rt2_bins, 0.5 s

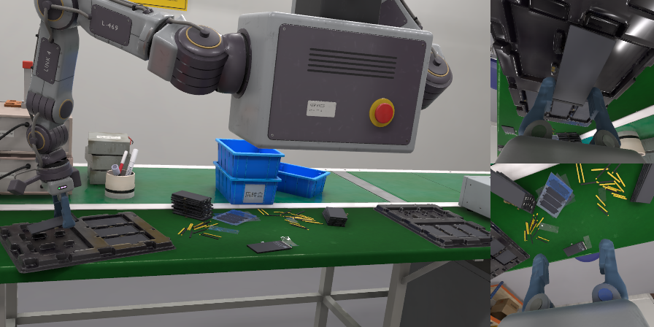R 364 -52 238, 0 0 -100, 0 -100 0, 72. L 289 422 57, 6 -20 -98, 96 28 0, 46. Base. Camera -827 439 439, 92 -34 -21, -32 -94 10

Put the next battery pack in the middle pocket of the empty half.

0 128 128 128 128 128 128 0 129 123 112 128 128 133 120 128 128 128
